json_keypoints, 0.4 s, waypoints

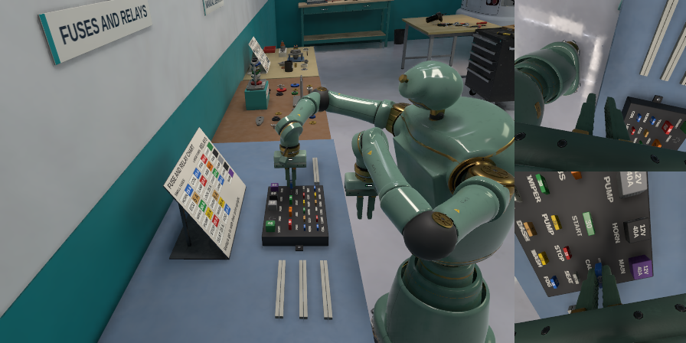R 523 -178 80, 0 0 -100, 98 -17 0, 8. L 369 150 152, 1 -1 -100, 99 -17 1, 15. Base. Camera 678 962 765, -3 -88 -48, -99 8 -8
{"right": {"points": [522.9, -177.7, 199.8, 509.5, -175.5, 79.8, 536.8, -180.3, 79.8]}, "left": {"points": [368.4, 150.7, 272.2, 386.6, 146.7, 152.4, 351.9, 152.7, 152.1]}, "base": [0.0, 0.0, 0.000]}

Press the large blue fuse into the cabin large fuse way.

{"right": {"points": [524.3, -179.4, 195.0, 514.4, -176.8, 75.0, 534.1, -180.3, 75.0]}, "left": {"points": [368.3, 150.7, 271.9, 386.4, 146.7, 152.1, 351.7, 152.7, 151.8]}, "base": [0.0, 0.1, 0.000]}
